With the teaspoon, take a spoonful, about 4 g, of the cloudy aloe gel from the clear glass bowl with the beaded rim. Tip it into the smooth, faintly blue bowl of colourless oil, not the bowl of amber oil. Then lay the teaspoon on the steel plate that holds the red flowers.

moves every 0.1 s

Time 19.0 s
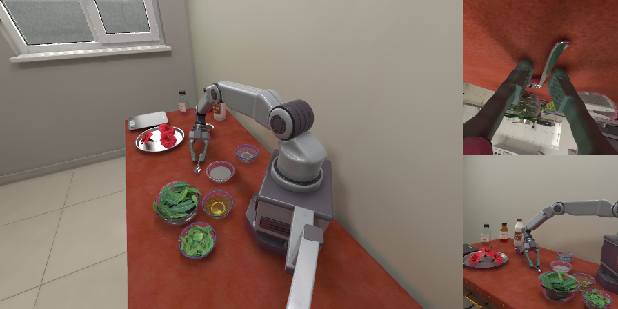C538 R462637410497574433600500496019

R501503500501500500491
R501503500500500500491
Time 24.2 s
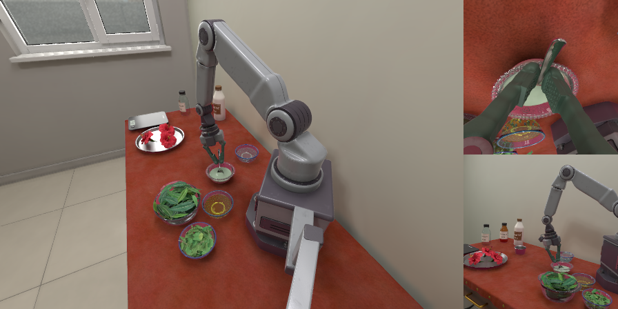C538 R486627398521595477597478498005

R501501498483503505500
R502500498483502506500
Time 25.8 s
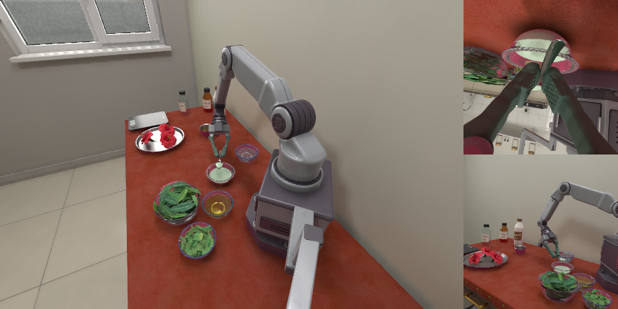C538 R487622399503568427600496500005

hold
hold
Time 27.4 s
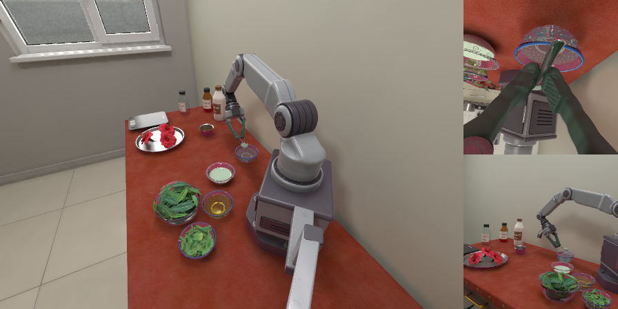C538 R510618428525575438595494530005

R508497510514496493500
R503497504515498491500
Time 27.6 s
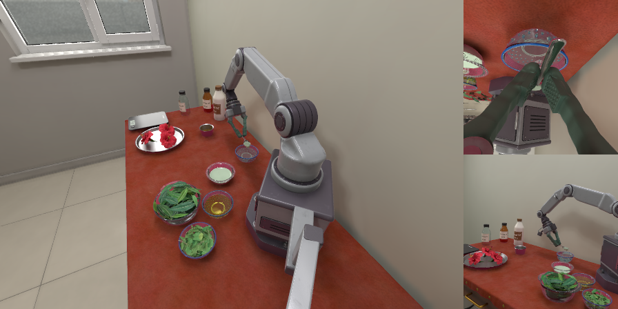C538 R512617430530580447594486532005

R501497500515500490500
R499496499515501489500
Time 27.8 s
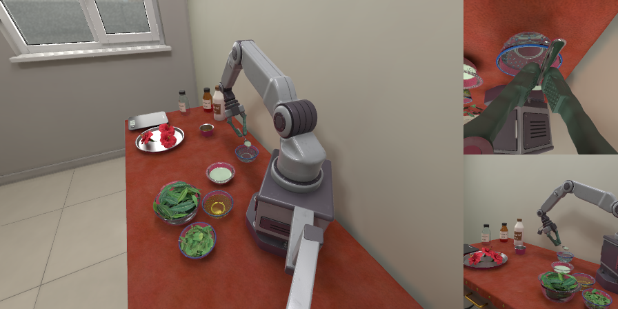C538 R512616430536583457592475530005

R499496499516500489500
R499496498516500490500
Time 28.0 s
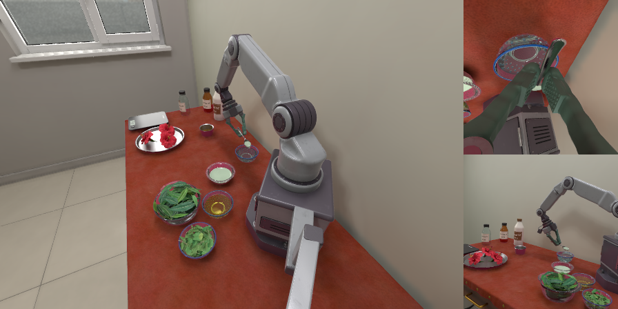C538 R512615430543584467590464526005

R499496497516500490500
R499496497516500490500
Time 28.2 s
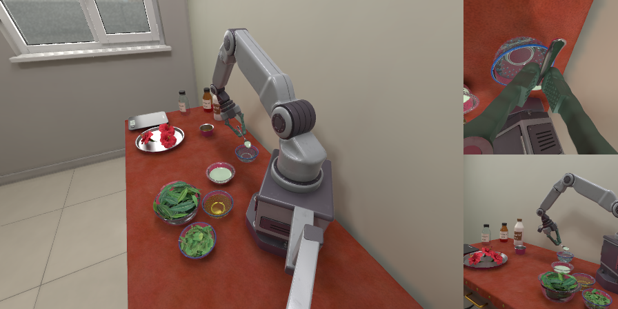C538 R512615430549584477587455521005

R499495497516500491500
R498496497516500491500
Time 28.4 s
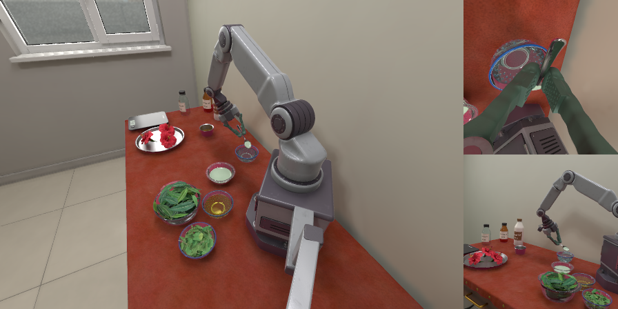C538 R511614429555583488583447515005

R498496497516500490500
R499496497516501490500
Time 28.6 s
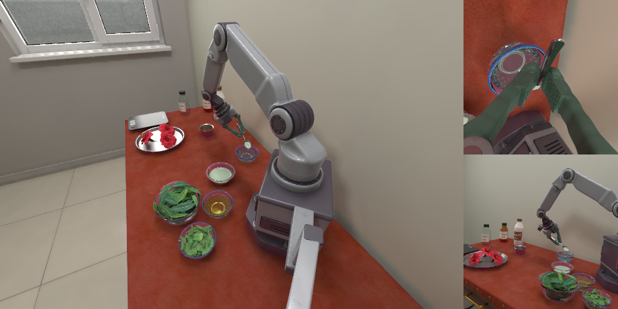C538 R511613428561579498579439508005

R498497497517501491500
R498497496517500491500
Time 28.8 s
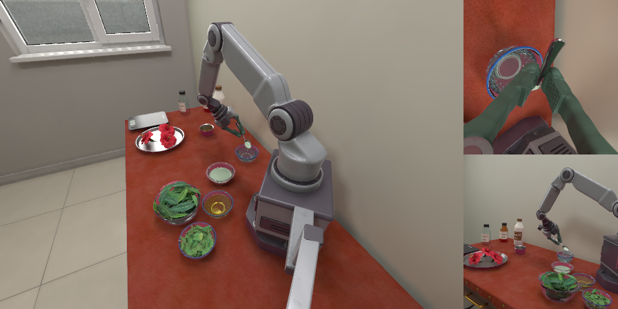C538 R511612428565576504576435502005

R498497495516500490500
R498498496516500490500
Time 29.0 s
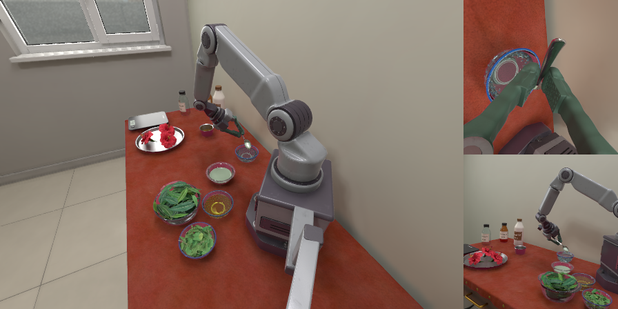C538 R510611426571568516570429492005

R498498496517500491500
R497498495517500491500
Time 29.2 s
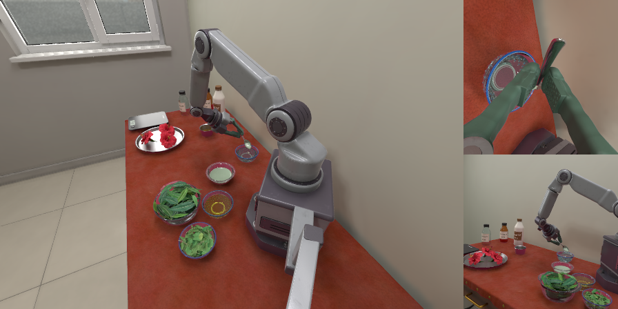C538 R509611426576561524565426483005

R497499495516500490500
R497499495516500491500
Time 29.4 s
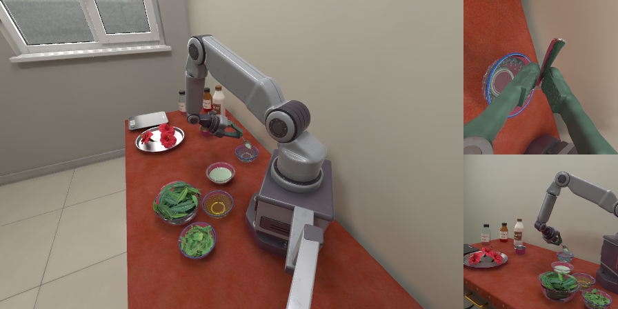C538 R509611424580552531559424473005

R498499496515500492500
R498500496512500493500
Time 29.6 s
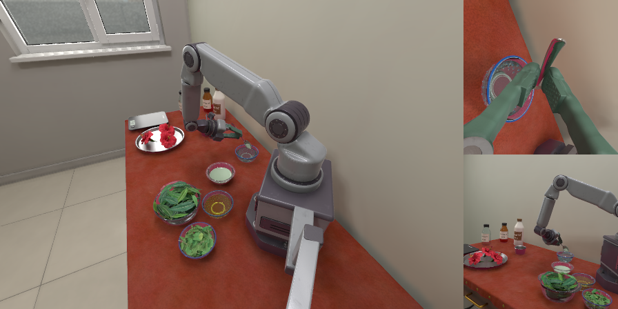C538 R508611423583543537555424465005

R498500497509501495500
R499500498506500497500
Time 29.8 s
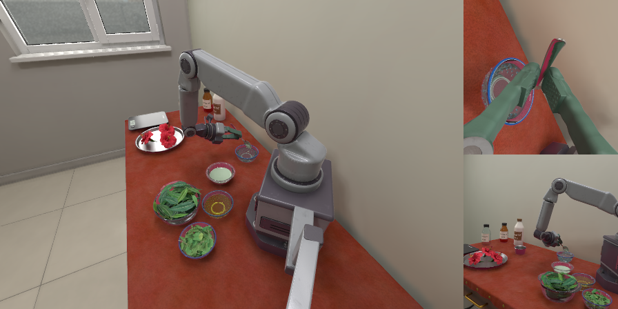C538 R508611423584536539552425459005

hold
hold
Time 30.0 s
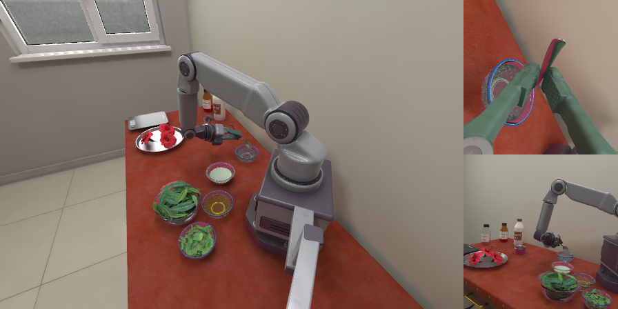C538 R508611423585534541551425457005

hold
hold
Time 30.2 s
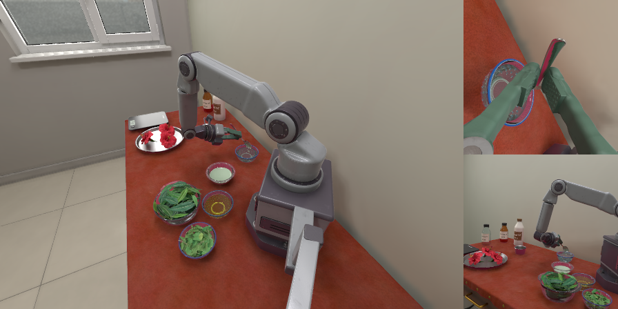C538 R508611423585534541551425457005

hold
hold
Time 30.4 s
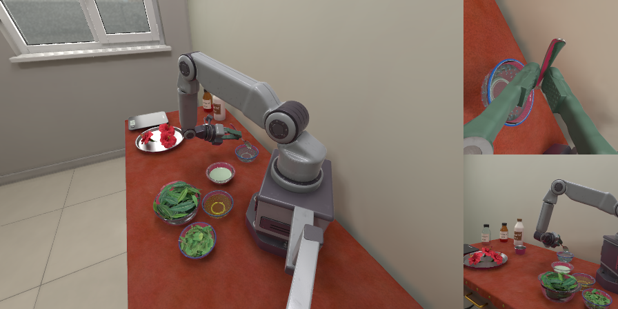C538 R508611423585535541551425457005

hold
hold
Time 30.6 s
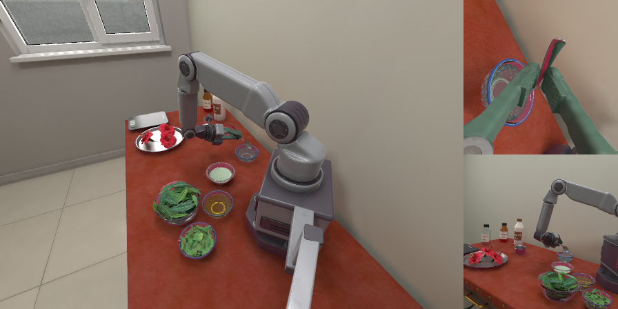C538 R508611423585535541551425457005

hold
hold
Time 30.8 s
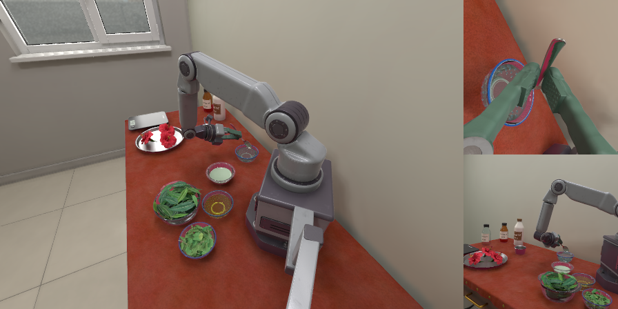C538 R508611423585535541551425457005

hold
hold
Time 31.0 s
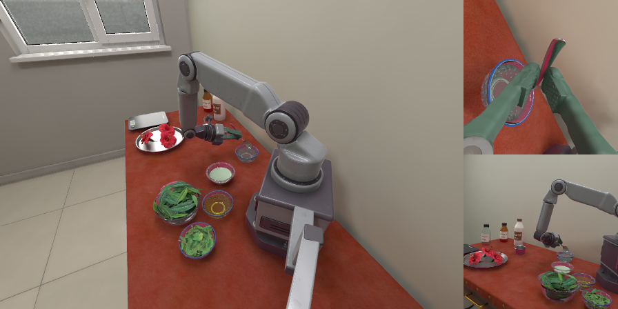C538 R508611423585535541551425457005

hold
R498497500497499499500
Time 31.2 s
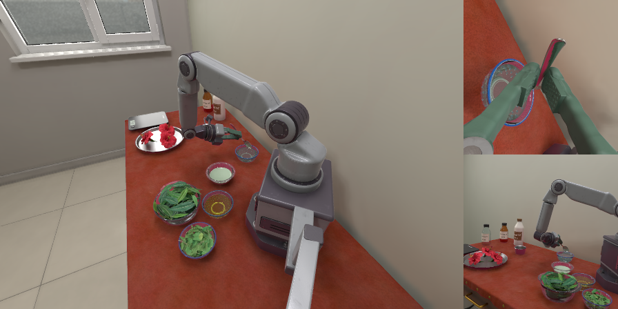C538 R508611423585535541551425457005

R495495501492496499500
R491491501486492500500
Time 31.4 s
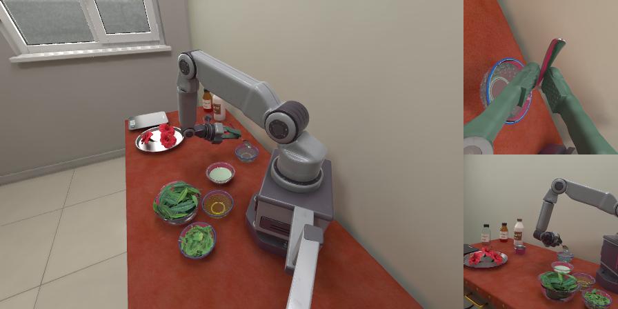C538 R507610423584536541551423463005

R487488501481488500500
R483487502477484500500
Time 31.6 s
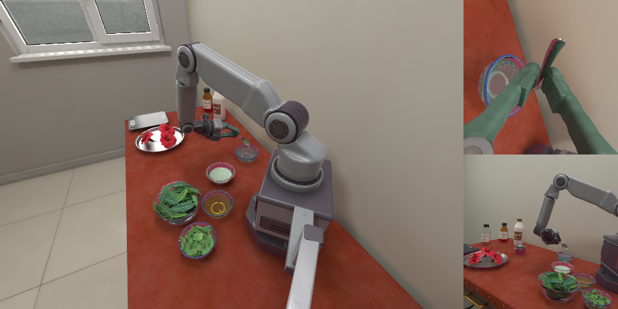C538 R504607423580542543554419479005

R479487503474481499500
R475489503474479498500
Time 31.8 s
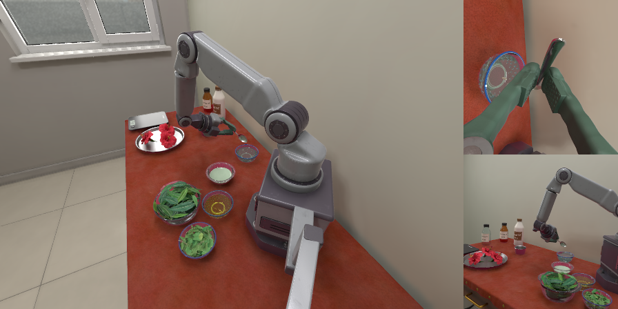C538 R499604424574550545555417503005

R472493503475477498500
R470497503476476497500
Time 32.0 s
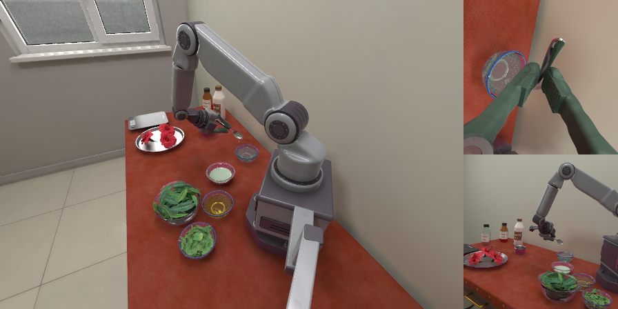C538 R493602424567558547551419528005

R468500504478474497500
R466502504479473497500
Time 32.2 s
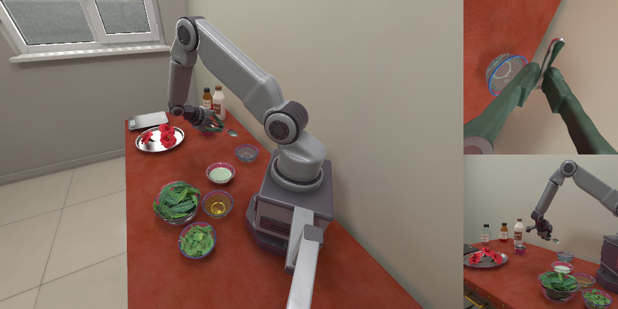C538 R486602425559564549542424550005

R466502504481472496500
R464503504483471496500
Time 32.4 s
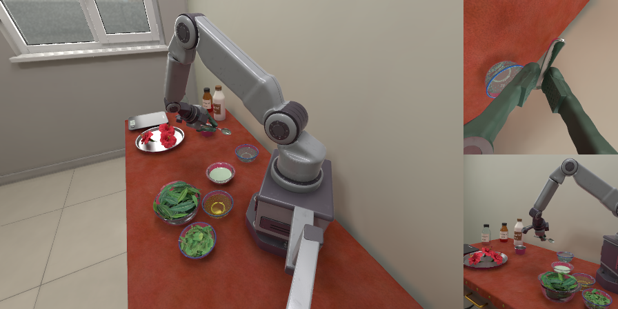C538 R481603426553569550531430564005

R463503504484469495500
R461502504486469495500
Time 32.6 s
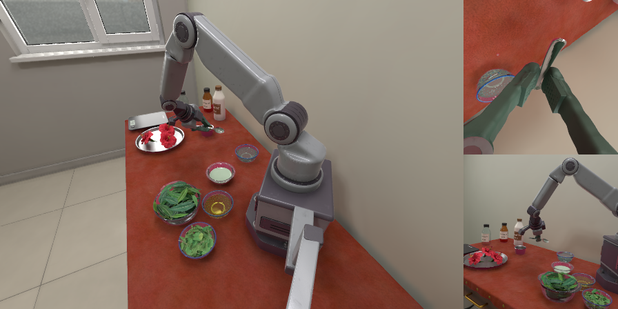C538 R471603427542574552508440580005

R460502504487469495500
R460503504489468495500
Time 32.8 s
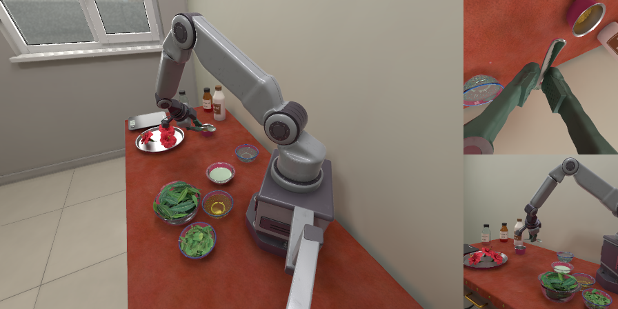C538 R464604427535577553492446584005

R459503504491467495500
R457505504493466494500
